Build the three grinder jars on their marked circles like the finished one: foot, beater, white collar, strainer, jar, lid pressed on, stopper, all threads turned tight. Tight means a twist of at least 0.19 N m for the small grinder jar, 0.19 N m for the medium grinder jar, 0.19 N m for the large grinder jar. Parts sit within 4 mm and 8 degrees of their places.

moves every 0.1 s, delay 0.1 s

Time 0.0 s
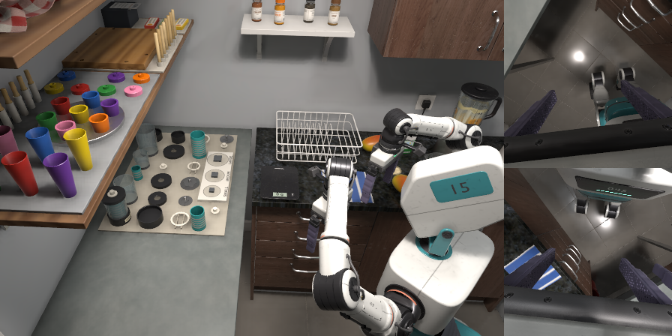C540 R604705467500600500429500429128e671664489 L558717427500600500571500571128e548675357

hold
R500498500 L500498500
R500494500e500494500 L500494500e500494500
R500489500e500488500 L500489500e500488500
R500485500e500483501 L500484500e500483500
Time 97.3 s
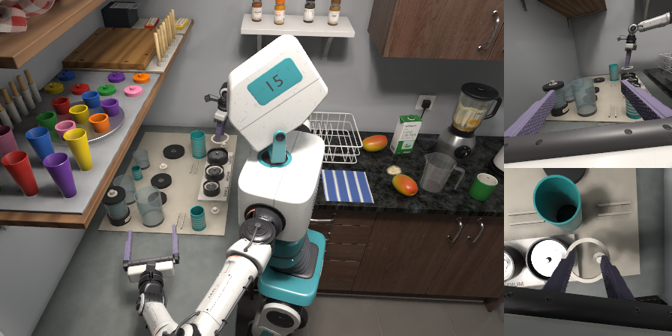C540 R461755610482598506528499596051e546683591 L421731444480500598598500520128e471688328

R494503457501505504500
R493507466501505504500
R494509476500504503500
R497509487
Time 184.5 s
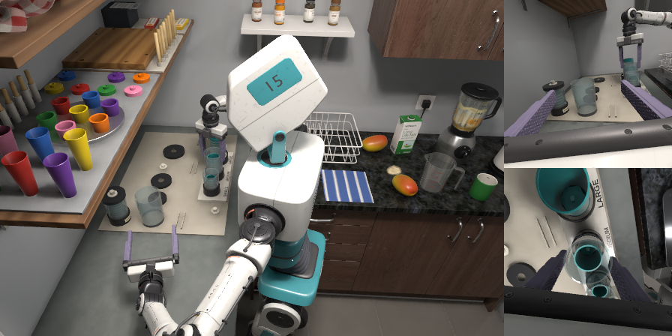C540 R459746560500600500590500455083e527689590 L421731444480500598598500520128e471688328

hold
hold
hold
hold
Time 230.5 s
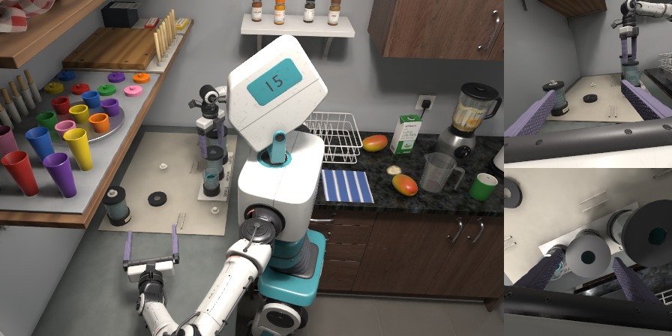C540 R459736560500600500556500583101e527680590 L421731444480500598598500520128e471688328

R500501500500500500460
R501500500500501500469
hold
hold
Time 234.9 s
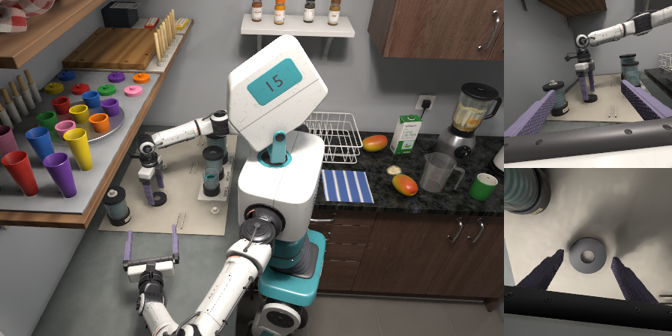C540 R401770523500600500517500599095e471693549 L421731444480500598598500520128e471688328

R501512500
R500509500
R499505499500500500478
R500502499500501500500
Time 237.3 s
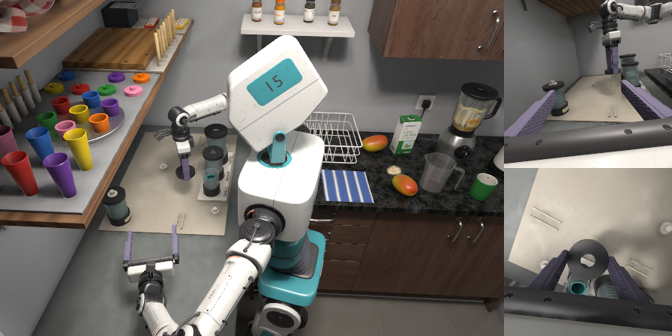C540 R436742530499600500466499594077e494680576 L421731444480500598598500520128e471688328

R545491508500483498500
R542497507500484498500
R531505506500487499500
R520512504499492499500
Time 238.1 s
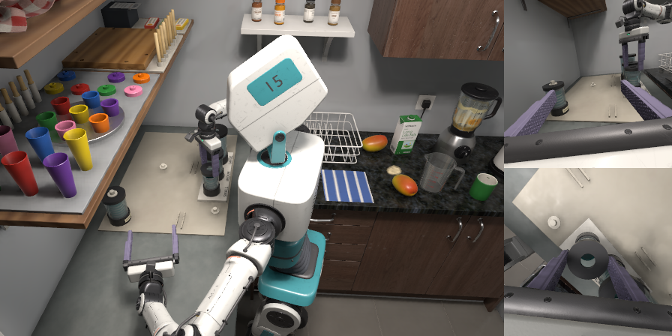C540 R458743535500600500439500579077e513681586 L421731444480500598598500520128e471688328

hold
R500504500
R500508499
R500509499
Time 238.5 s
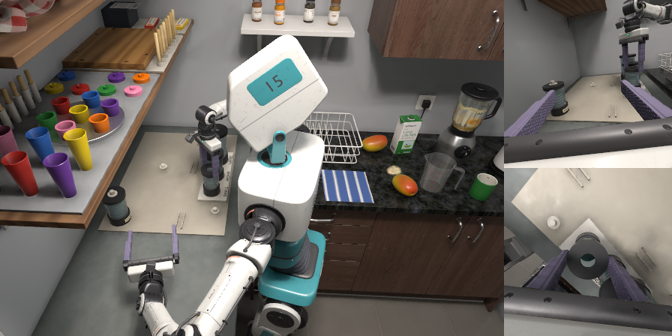C540 R458744535500600500439500579077e513682586 L421731444480500598598500520128e471688328

R500509500
R500509500
R500508500
hold
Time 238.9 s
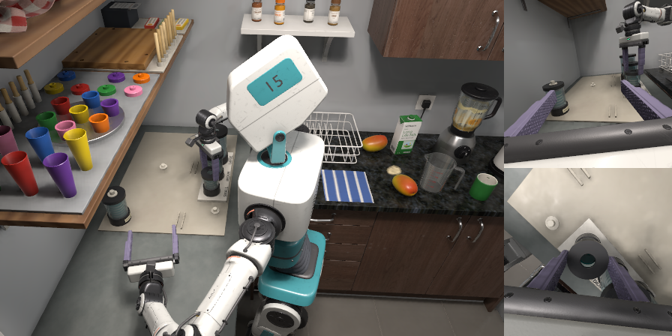C540 R458748535500600500439500579077e513683586 L421731444480500598598500520128e471688328

R500503500
hold
hold
R500503500500500500510
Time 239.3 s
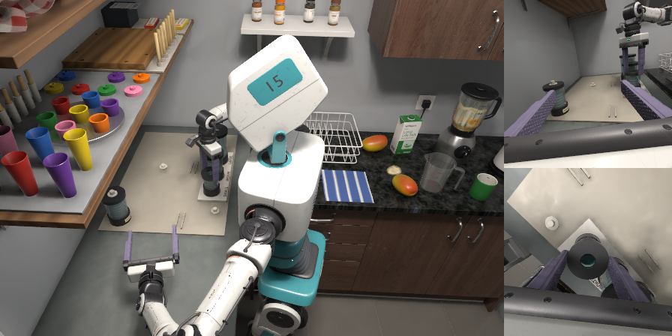C540 R458748535500600500439500579077e513684586 L421731444480500598598500520128e471688328

hold
hold
hold
hold
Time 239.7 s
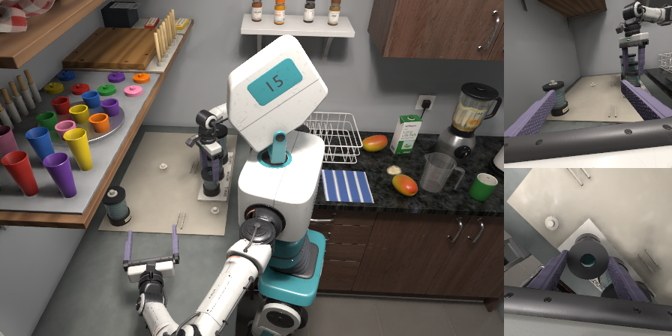C540 R458748535500600500439500579085e513684586 L421731444480500598598500520128e471688328

hold
R501494500
R500484500
R500482500
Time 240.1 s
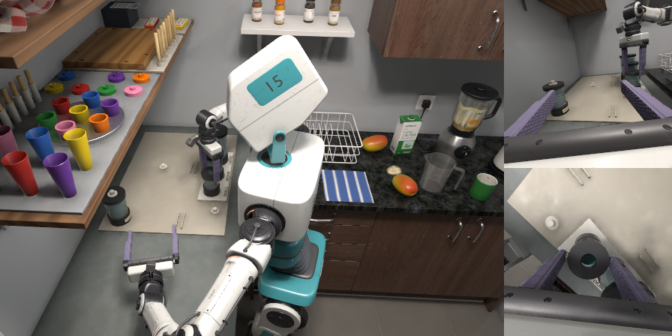C540 R458747535500600500439500579087e513684586 L421731444480500598598500520128e471688328

hold
R500499500499500500460
R500502501499500500460
R500502501500500500460
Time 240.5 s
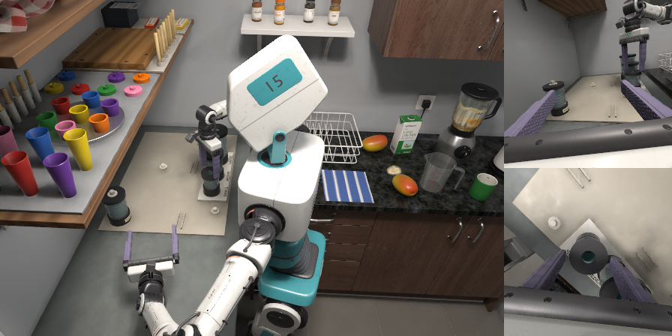C540 R458744535500600499439500579087e513682586 L421731444480500598598500520128e471688328

R500501500
R500500499500500500460
R500500500500500500480
hold
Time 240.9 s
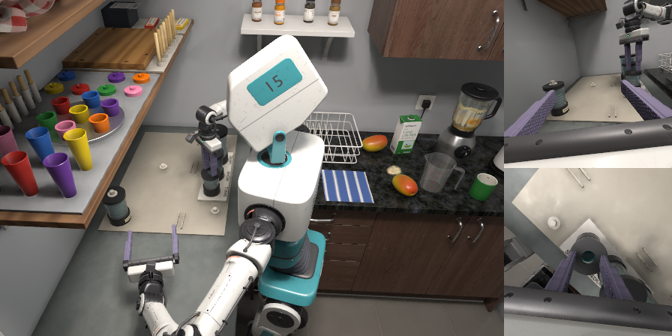C540 R458744535500600500439500580047e513682586 L421731444480500598598500520128e471688328

hold
hold
hold
hold
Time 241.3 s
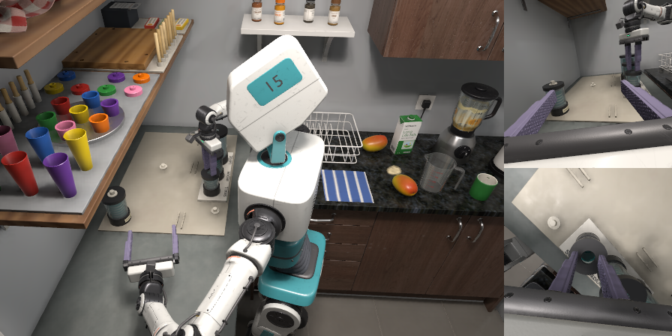C540 R458744535500600500439500579040e513682586 L421731444480500598598500520128e471688328

R500504500500500499500
R500509500
R500512500
R501515500
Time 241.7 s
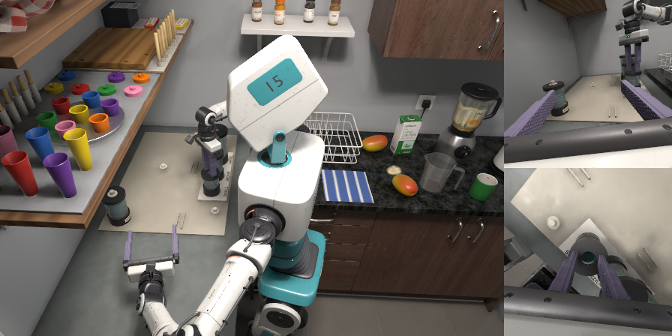C540 R458745535500600500439500579040e513683586 L421730444480500598598500520128e471688328

R501519500e499503499
R500522500
R500523500
hold
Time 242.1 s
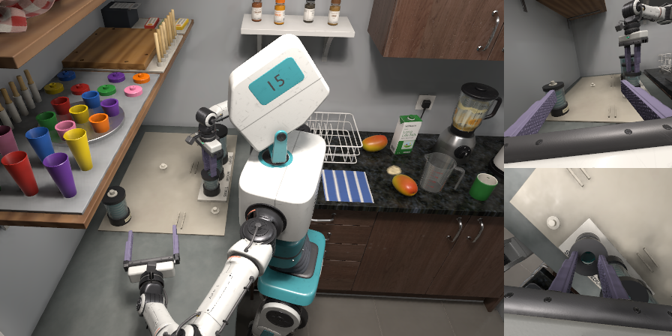C540 R458745535500600500439500580040e513682586 L421730443480500598598500520128e471687328

hold
R498502502
hold
R498503501500500501500
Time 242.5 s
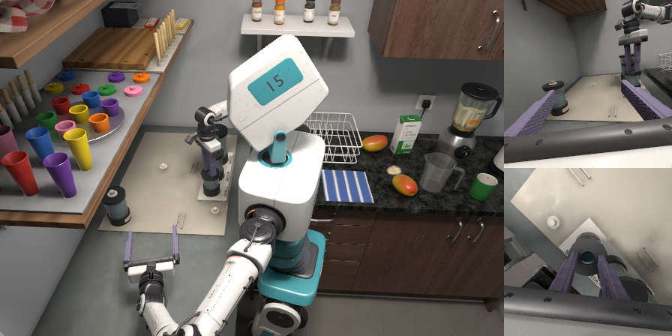C540 R458745535501600500439501579040e513682586 L421731444480500598598500520128e471688328

R501502499 L501499499
hold
R501500498
R502493494
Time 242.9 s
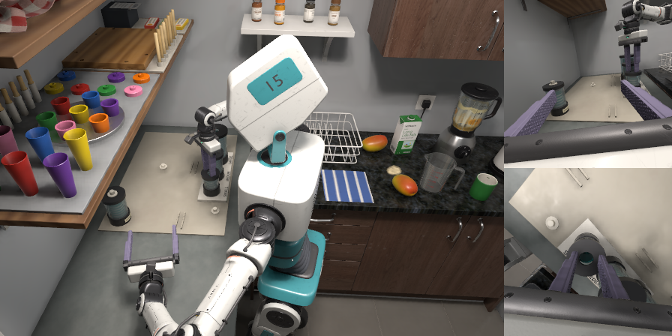C540 R458745535500600500439500579040e513682586 L421731444480500598598500520128e471688328

R504486487500500500496
R506486474
R509492462
R511501457
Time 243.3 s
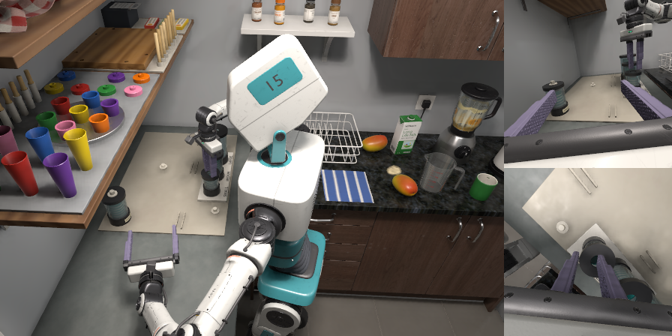C540 R460741527500600500439500580036e509680585 L421731444480500598598500520128e471688328

R511510458
R509524466e476506486
R506535475
R504540484
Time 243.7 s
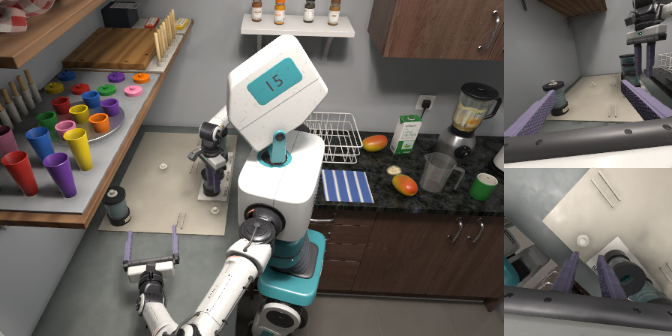C540 R465748510500600501439499580036e497681578 L421731444480500598598500520128e471688328

R503540491
R501534496
R500525499
R500513500
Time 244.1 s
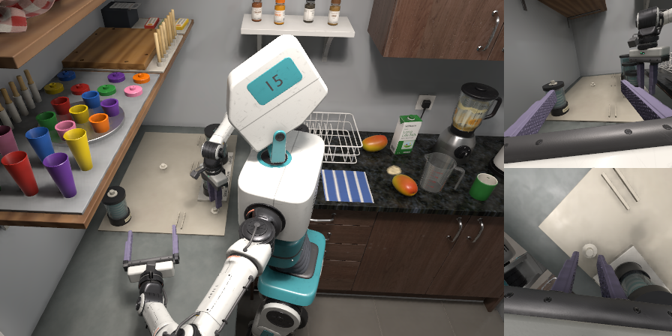C540 R466764506500600500439500580036e494690576 L421731444480500598598500520128e471688328

R500504500
hold
hold
R498505501499499500500
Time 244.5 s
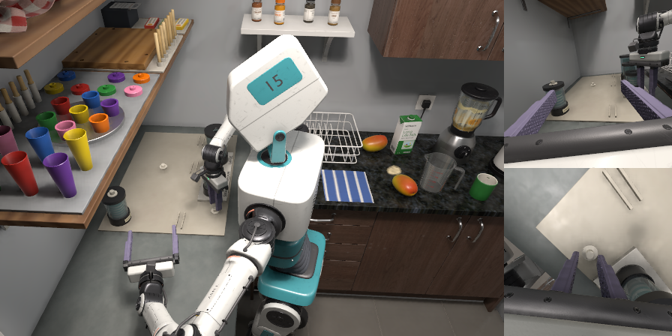C540 R466766506500600500439500580036e494691576 L421731444480500598598500520128e471688328

R496510501499498500500
R497513501500498500500
R499512500
R500508500
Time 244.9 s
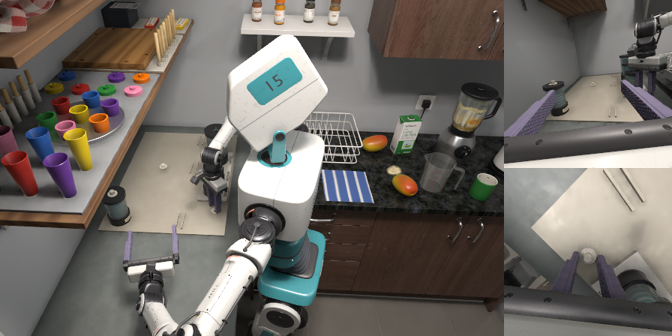C540 R465771507500600500437501578036e494693575 L421731444480500598598500520128e471688328

R500505500500500501475
R500503500500502501500
R500501500500503500500
hold
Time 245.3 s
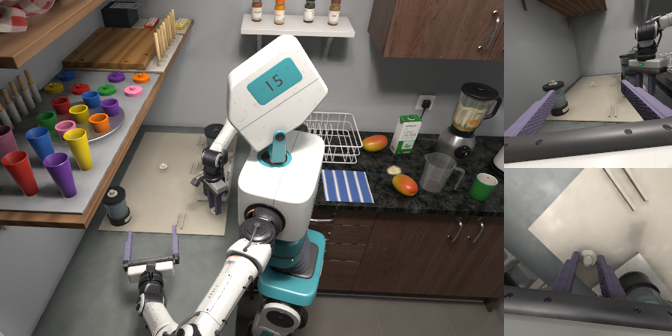C540 R464772507499600500439500579026e494695575 L421731444480500598598500520128e471688328

hold
hold
hold
hold
